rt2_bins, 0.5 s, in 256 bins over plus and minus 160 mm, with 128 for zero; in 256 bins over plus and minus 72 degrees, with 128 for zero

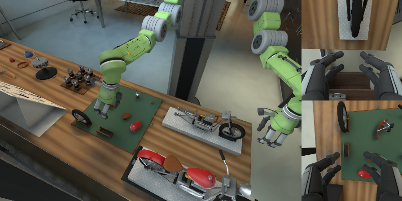R 571 -514 157, 0 -26 -97, -91 40 -10, 56, tips 18 -36 147, 18 36 147, -18 36 147, -18 -36 147. L 680 153 133, 0 0 -100, -91 42 0, 39, tips 19 27 147, 18 -28 146, -18 -27 147, -18 27 146. Base. Camera 989 -327 689, -66 1 -75, -1 100 2

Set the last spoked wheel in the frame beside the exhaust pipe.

0 115 31 121 122 129 129 143 128 128 128 128 128 128 128 128 128 128 128 128 128 128 128 128 128 128 177 128 128 128 128 128 128 128 128 128 128 128 128 128 128 128
